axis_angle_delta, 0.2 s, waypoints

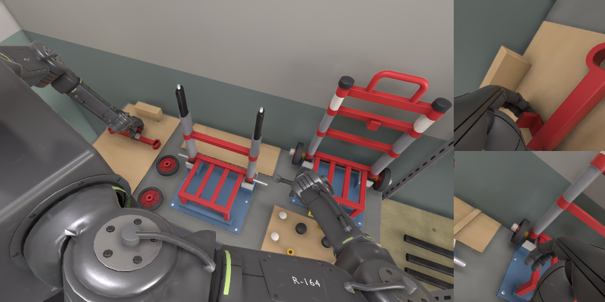R 511 -255 194, -5 9 -99, 99 15 -3, 54, tips 13 6 104, 20 72 105, 5 72 105, -8 34 56, -18 33 50. L 369 452 27, -19 24 -95, -94 -34 10, 45, tips 13 -10 104, 20 -67 105, 5 -67 105, -9 -34 55, -18 -33 49. Base. Camera 110 -309 890, 43 36 -83, 65 -76 0

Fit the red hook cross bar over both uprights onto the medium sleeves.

right position: 0.0 0.0 0.0; rotation: 0.36 -0.93 -0.02 0.1; gripper: 5.4; thumb: 0.0 0.0 0.0; index: 0.0 0.0 0.0; middle: 0.0 0.0 0.0; ring: 0.0 0.0 0.0; little: 0.0 0.0 0.0
left position: 0.0 -0.1 1.7; rotation: -0.03 0.12 -0.99 0.5; gripper: 2.9; thumb: 0.1 -1.8 -0.2; index: -0.1 0.8 -0.1; middle: 0.0 0.9 -0.2; ring: 0.0 0.0 -0.2; little: 0.0 0.0 -0.2
base: 0.0 0.0 0.0
